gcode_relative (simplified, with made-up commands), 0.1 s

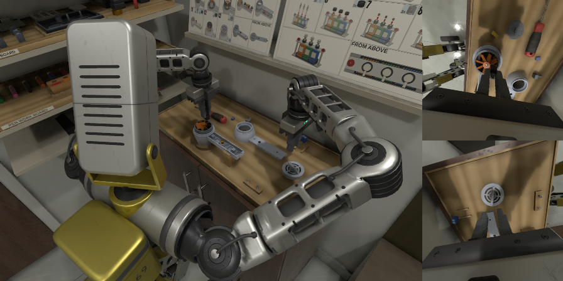R 481 -202 130, 0 0 -100, -97 23 0, 22. L 460 124 160, 0 0 -100, 97 -26 0, 13. Base. Camera -109 -346 683, 58 47 -67, 56 -82 -9

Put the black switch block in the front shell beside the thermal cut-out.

T2 G91 G1 X-7.6 Y-16.2 Z-7.7 A0.0 B0.0 C0.0 S8.1
